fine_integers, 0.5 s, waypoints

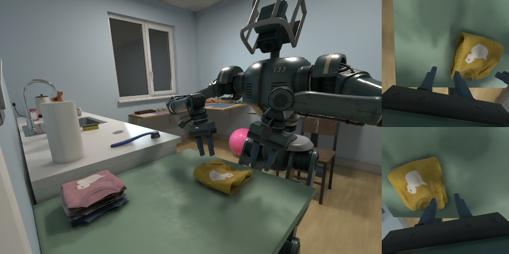R 381 -100 912, 0 24 -97, 2 -97 -24, 42. L 376 119 930, 1 -24 -97, 1 -97 24, 42. Base. Camera 897 369 1182, -66 -71 -23, -72 69 -5
38080,-10040,91237,-29011,-223,-14,4234,37572,11860,93021,28942,174,99,4167,0,0,0

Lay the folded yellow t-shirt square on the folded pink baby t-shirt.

38441,-7998,89990,-29661,-228,1,4234,37571,11852,93023,28940,173,99,4167,10,-2,0
